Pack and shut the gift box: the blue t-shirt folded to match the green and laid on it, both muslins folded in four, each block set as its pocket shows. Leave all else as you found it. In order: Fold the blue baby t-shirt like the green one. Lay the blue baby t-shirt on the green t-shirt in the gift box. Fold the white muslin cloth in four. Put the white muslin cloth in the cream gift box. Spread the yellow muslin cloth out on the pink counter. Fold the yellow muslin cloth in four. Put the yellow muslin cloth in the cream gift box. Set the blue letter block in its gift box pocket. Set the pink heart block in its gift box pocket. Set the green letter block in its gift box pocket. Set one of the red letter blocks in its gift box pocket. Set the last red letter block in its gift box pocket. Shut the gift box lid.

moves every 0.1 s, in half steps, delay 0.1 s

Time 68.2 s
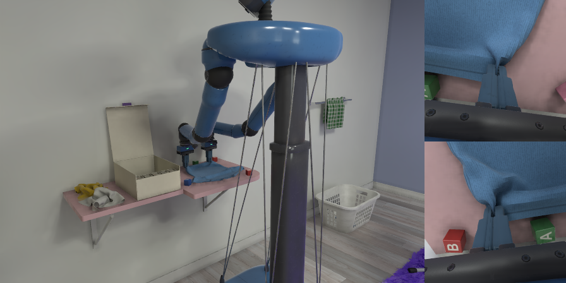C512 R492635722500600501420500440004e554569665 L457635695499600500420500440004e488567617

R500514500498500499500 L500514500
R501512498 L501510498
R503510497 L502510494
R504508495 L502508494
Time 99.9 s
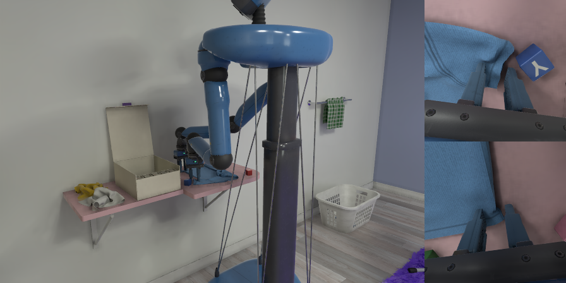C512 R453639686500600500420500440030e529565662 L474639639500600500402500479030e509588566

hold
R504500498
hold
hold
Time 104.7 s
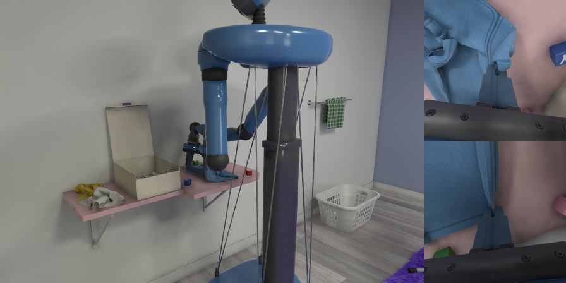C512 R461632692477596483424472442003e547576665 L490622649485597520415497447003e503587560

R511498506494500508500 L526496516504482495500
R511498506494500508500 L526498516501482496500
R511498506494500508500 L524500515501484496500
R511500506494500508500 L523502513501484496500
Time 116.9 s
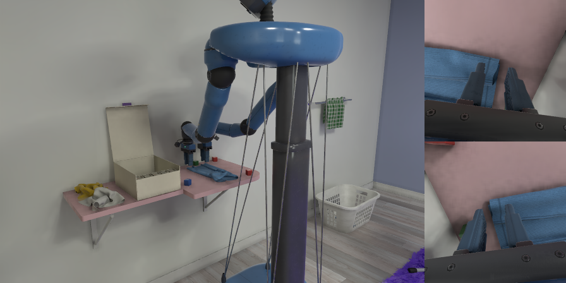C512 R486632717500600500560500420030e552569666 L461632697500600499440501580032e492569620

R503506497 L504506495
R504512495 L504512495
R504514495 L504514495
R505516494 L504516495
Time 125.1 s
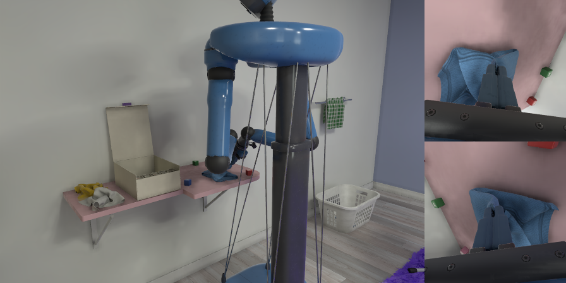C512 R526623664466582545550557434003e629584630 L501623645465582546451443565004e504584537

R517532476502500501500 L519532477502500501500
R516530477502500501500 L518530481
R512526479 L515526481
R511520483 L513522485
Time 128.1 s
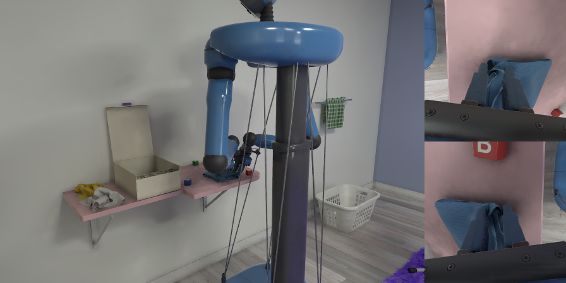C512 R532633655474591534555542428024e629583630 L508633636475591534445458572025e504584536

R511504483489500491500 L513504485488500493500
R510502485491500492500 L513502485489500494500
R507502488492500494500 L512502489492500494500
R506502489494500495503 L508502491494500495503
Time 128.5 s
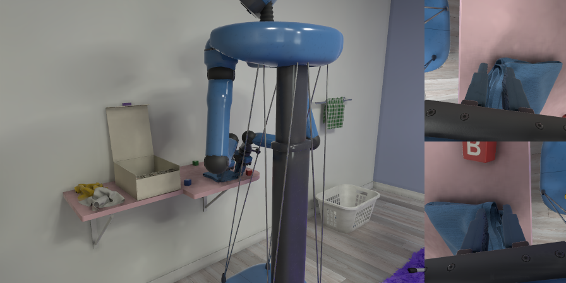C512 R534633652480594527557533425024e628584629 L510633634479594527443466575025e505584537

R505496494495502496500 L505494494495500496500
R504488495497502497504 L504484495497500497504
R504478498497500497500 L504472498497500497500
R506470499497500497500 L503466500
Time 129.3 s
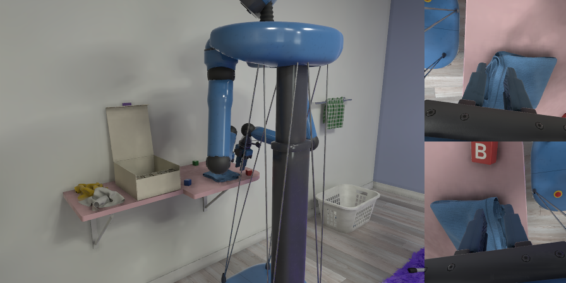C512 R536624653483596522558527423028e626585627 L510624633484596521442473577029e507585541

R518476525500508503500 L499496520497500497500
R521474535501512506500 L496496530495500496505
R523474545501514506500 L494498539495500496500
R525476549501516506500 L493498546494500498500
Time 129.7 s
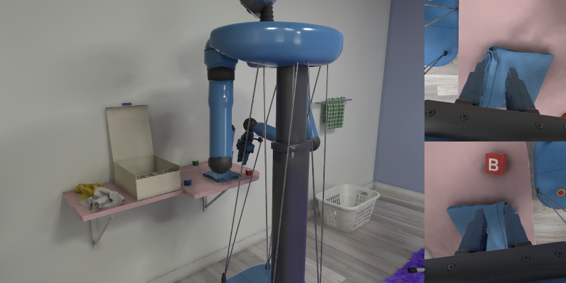C512 R540618660482596523551529419028e627584622 L509623639486597519442477578034e510588550

R527476553501518506500 L491498552494500498500
R525478554501518506500 L490498554495500496503
R524478553501518506500 L488498555495500496500
R523480550501518506500 L489498558495500496500
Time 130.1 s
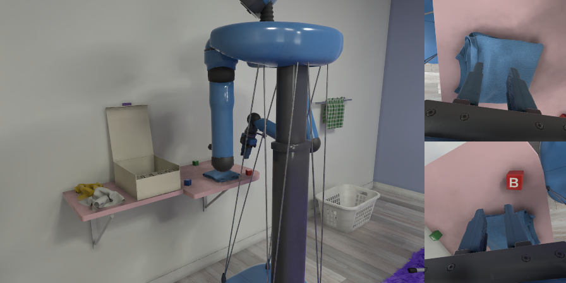C512 R546612672481595525539530413028e622584615 L506622651489598515441482579037e512589565

R523484545501516506500 L490498556495500496500
R519488536501512506500 L488500552494498495500
R513492526502508504500 L489500548494500495500
R509496515502506501500 L490498541494500495503
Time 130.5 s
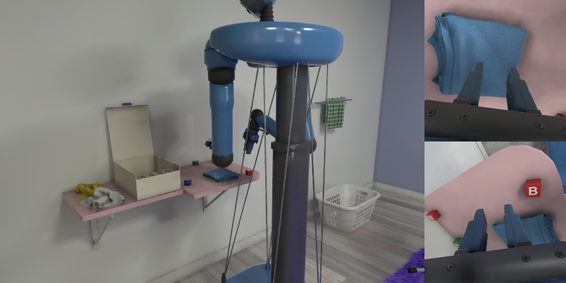C512 R550608682479594526528532409028e617585613 L503622663493599510440488579037e512588580

R505500507 L492500532495500496500
R503502500500502500500 L494502523495500496500
L495508516494500495500
L494512511492500494500
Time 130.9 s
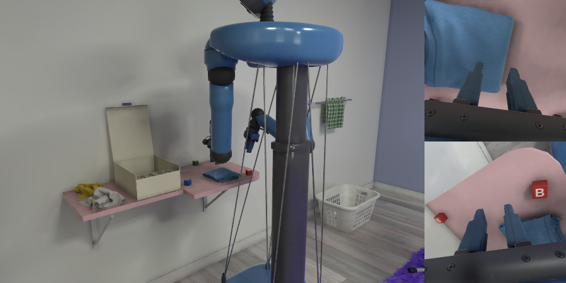C512 R550608684480594527526532409028e616585613 L501622670496600505440494580040e510586589

L495516506493500496500
L497518503494500495500
L502512501497500497500
hold
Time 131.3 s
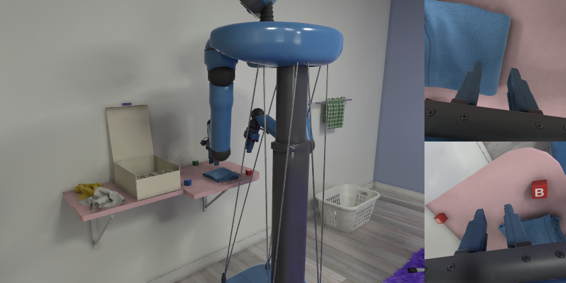C512 R550608684480594527526532409028e616585613 L500625672500600500440500580040e510585592

hold
hold
hold
R501502498
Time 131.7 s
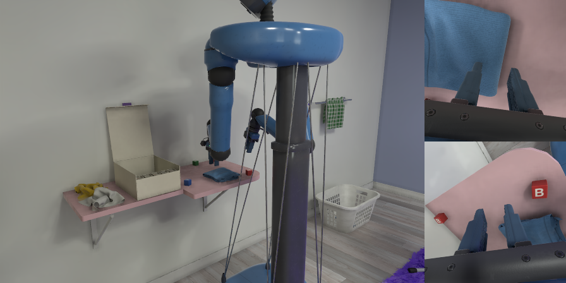C512 R550608684480594527526532409028e616585613 L500625672500600500440500580040e510585592

L498500499
R501502498
hold
hold
L503508497
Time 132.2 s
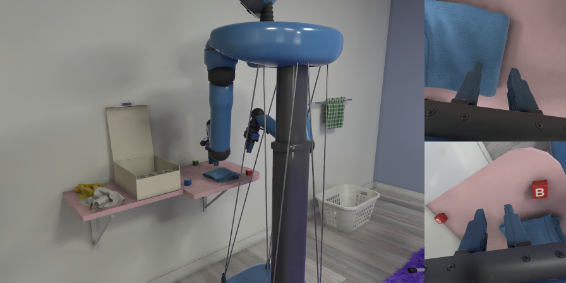C512 R550608684480594527526532409028e616585613 L500625672500600500440500580040e510585592

L503516497
L503522497
L503524497
L503524497
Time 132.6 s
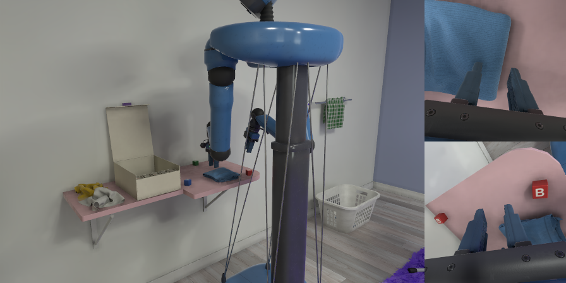C512 R550608684480594527526532409028e616585613 L500629672500600500440500580040e510586591

L503524497
L503524497
L503522497
L503520497
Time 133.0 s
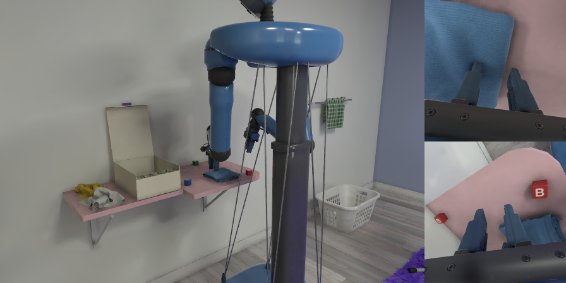C512 R550608684480594527526532409028e616585613 L500634672500600500440500580040e510586590

L501520498
L503520497
L503516497
L501514498
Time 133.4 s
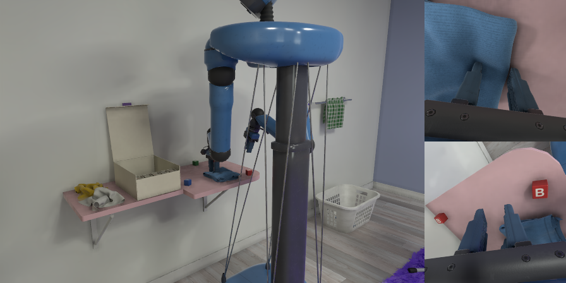C512 R550608684480594527526532409028e616585613 L500638672500600500440500580040e510586590

L501512498
R501504498 L503512497
L503512497500500500495
hold
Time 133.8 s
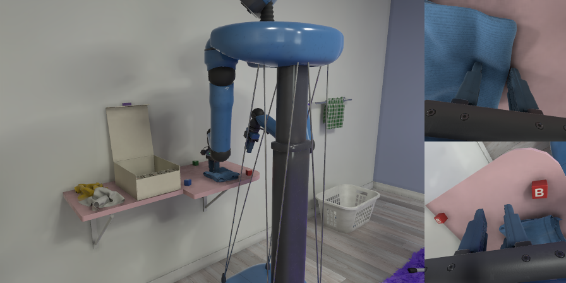C512 R550608684480594527526532409028e616585613 L500638672500600499440501580040e510586590

L501512496502500501495
hold
L501512498502500501494
hold
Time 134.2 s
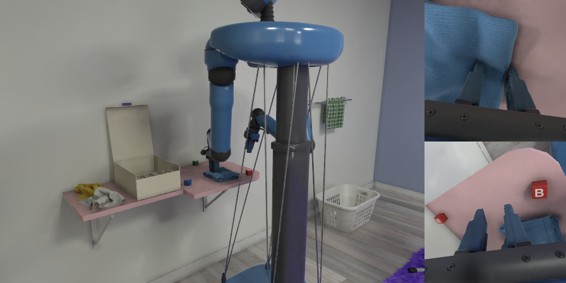C512 R551608684480594527526532409028e616585613 L501638672501600499440501580029e510586590

L501510496502500501495
hold
L502512494502500501495
L504512493
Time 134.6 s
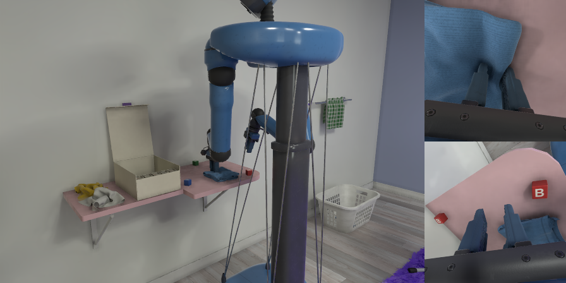C512 R551608684480594527526532409028e616585613 L501638671501600500440501580020e510586589

L504512493500500503494
L504512493
L504512493500500500495
L505512491
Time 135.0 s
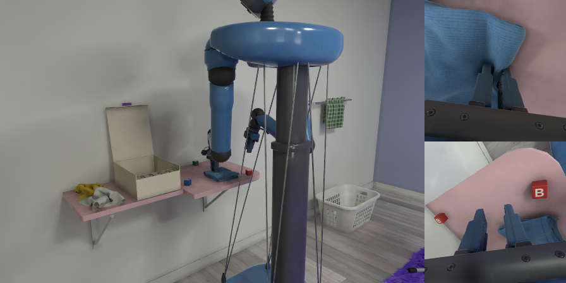C512 R551608684480594527526532409028e616585613 L501638670500600500440500580010e510586588

L504512493499500502497
L505512491
L504512493500500500497
L504512493
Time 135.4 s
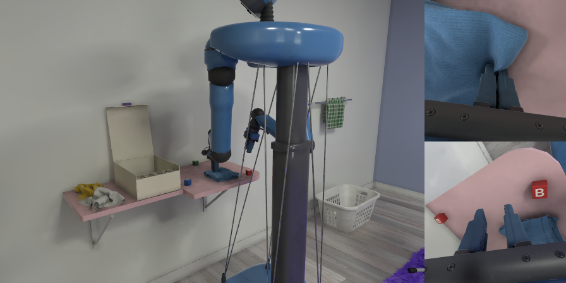C512 R550608684480594527526532409028e616585613 L502638670500600500440500580005e510586588

hold
hold
L504512493499500502497
hold
hold
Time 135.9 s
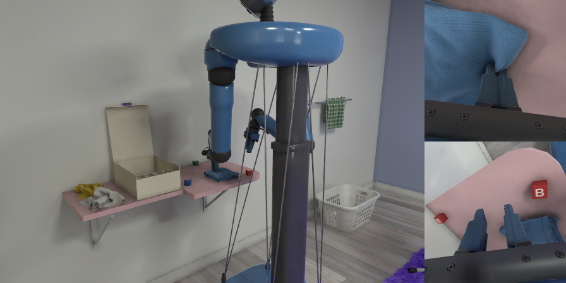C512 R550608684480594527526532409028e616585613 L502638670500600501440499580004e510587587

hold
L504504493
L504496493499500502500
L504488493502500501500
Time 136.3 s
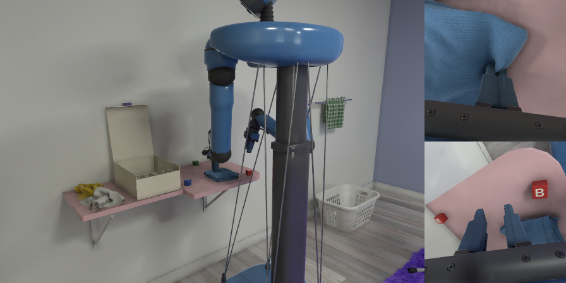C512 R550608684480594527526532409028e616586613 L502637669499600500440499580004e511587587

L504478493503500503500
L504474495505500504500
L504472495505500504500
L505472494506500505500
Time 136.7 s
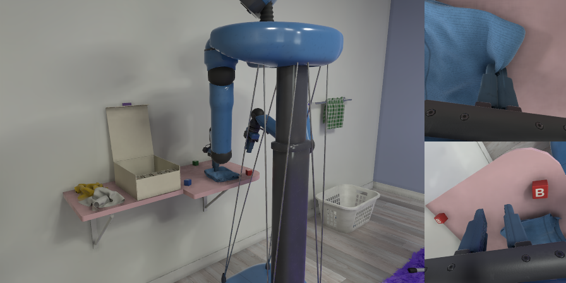C512 R550608684480594527526532409028e616585613 L503632668497600504440495580004e511587585

L505472494506500505500
L506472492508500506500
L508470491509500508500
L506466489509500508500
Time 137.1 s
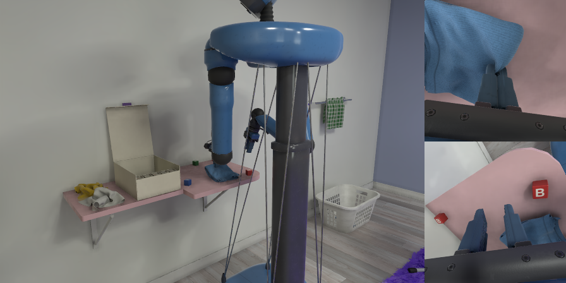C512 R550608684480594527526532409028e616585613 L504625667492599510440488579004e512588581

L506466489509500508500
L506466489511500509500
L505466491511500509500
L504468493509500508500
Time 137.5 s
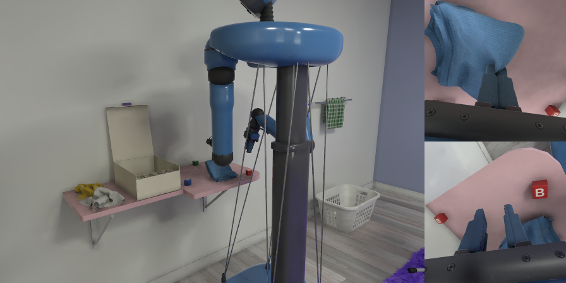C512 R550608684480594527526532409028e616585613 L504617665486598517441478578004e512588577

L502468494509500508500
L501466496511500509500
L500464497512500507500
L497462497509500508500
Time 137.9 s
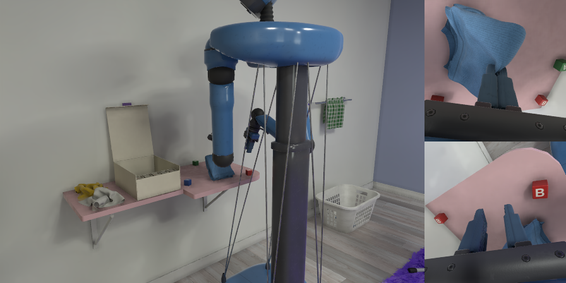C512 R550608684480594527526532409028e616585613 L504609665481595525443469576004e513589575

L494462498509500508500
L493462499511500509500
L491464498511500509500
L491466498509500508500
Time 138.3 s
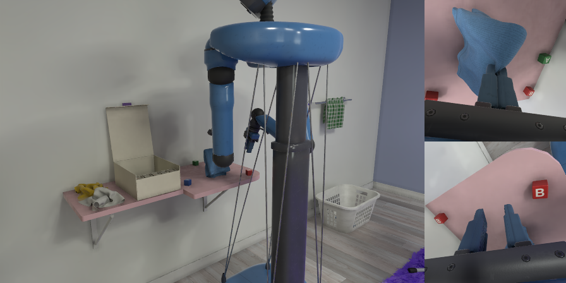C512 R550608684480594527526532409028e616585613 L502601665476592532445460573004e513589575

L494468498508500506500
L496474499508500506500
L496480499506500505500
hold
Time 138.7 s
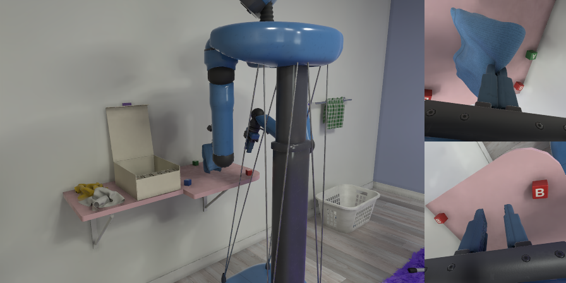C512 R550608684480594527526532409028e616585613 L500594665472589537447454571004e513589575

L501498498502500501500
hold
hold
hold
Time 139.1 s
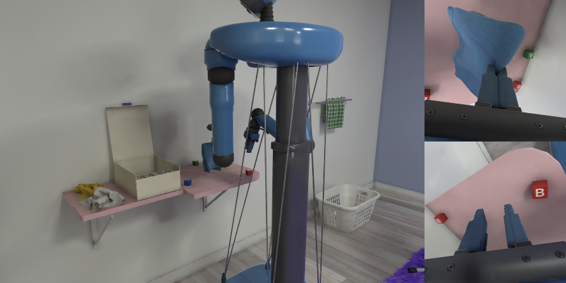C512 R550608684480594527526532409028e616585613 L500594665472588537447453571004e513589575

hold
hold
hold
hold
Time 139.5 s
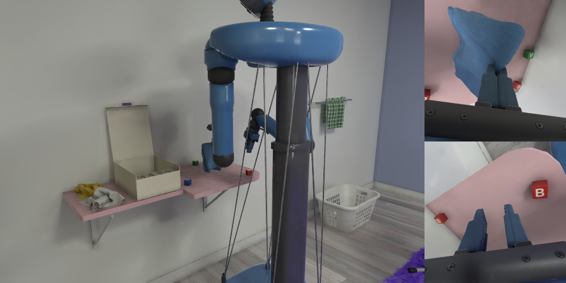C512 R550608684480594527526532409028e616585613 L500594665472588537447453571004e513589575

hold
hold
hold
hold
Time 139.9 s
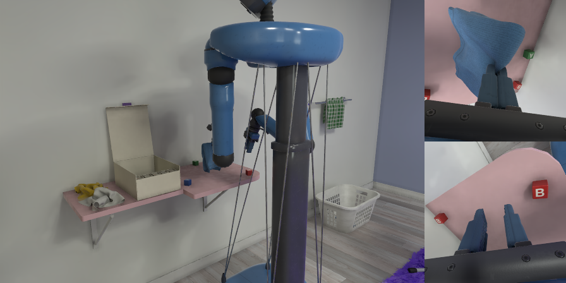C512 R550608684480594527526532409028e616585613 L500594665472588537447453571004e513589575

hold
hold
L494488498503500503500
L486474499506500505500
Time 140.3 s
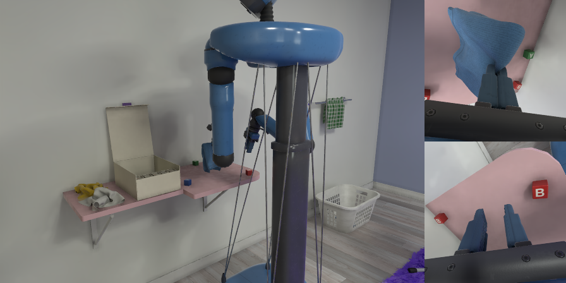C512 R550608684480594527526532409028e616585613 L500593665471588538447453570004e513589575

L481462498508500506500
L477456497508500506500
L473454498508500506500
L472452500509500508500
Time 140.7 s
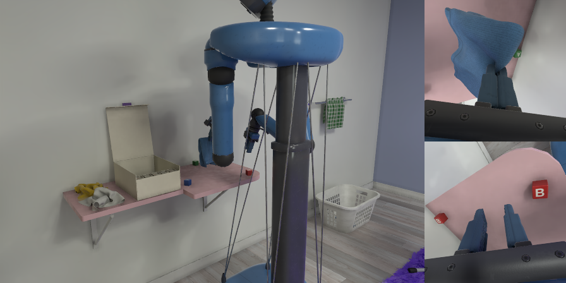C512 R550608684480594527526532409028e616585613 L494584665468585543449447568004e513588578

L468452497509500508500
L467456496509500508500
L464462496508498506500
L463468495506498505500
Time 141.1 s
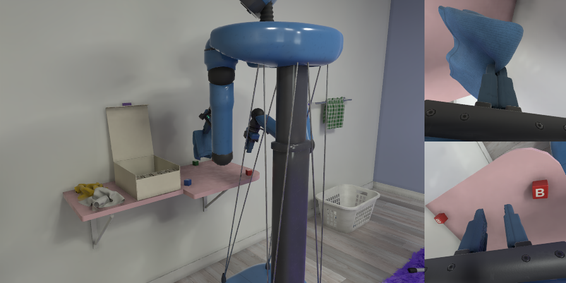C512 R550608684480594527526532409028e616585613 L486574665464580548451440564004e511588582

L461474494505500504500
L457478493503500505500
L452480489503500505500
L447480485505500504500
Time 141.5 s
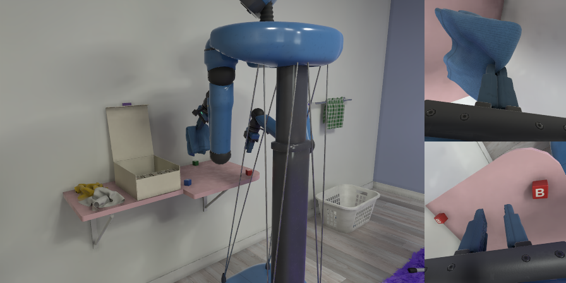C512 R550608684480594527526532409028e616585613 L476569663462578550453437562004e509587584

L443482484
L440482485503500503500
L437484482
L436486481503498503500
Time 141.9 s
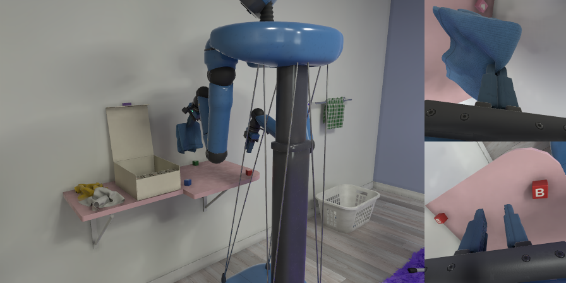C512 R550608684480594527526532409028e616585613 L462565660461576552454435561004e504586586

L437490479
L437492479503500503500
L440494479
L441496477502500504500
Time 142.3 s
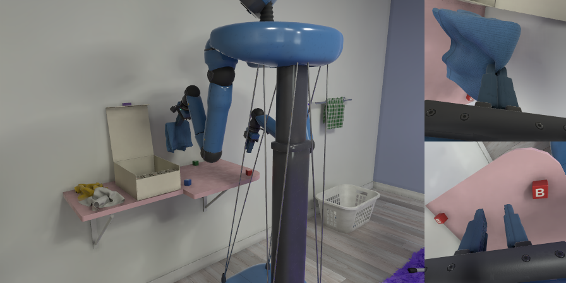C512 R550608684480594527526532409028e616585613 L448563656461575553455434560004e498586587

L441498477
L441500477503498503500
L439502476
L438502472503500503500
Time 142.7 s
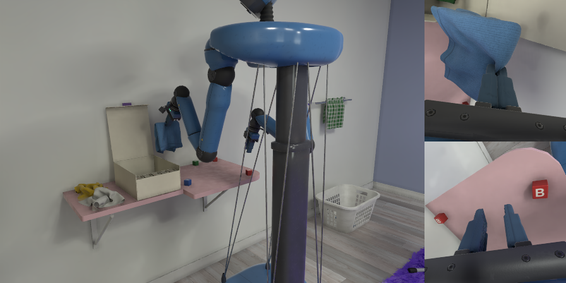C512 R550608684480594527526532409028e616585613 L435563652459574554455433559004e493585585

L436502471
L436502471
L436502471503500503500
L438504472
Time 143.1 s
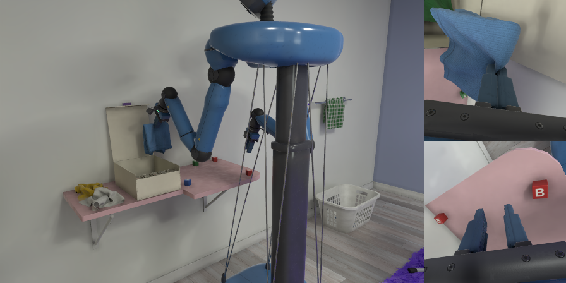C512 R550608684480594527526532409028e616585613 L420563646459573555457431558004e486584583

L442504473
L445502473502498501500
L451502475
L457502477503500503500
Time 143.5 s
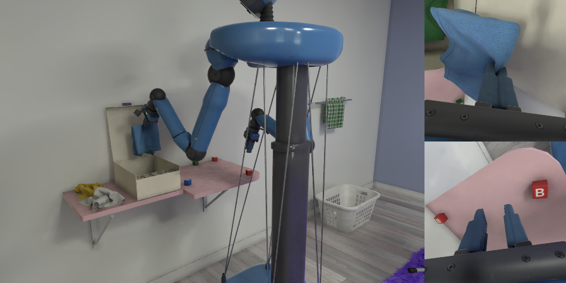C512 R550608684480594527526532409028e616585613 L407564641458572556456431557004e480582582

L462502480
L471502484
L485500490
hold
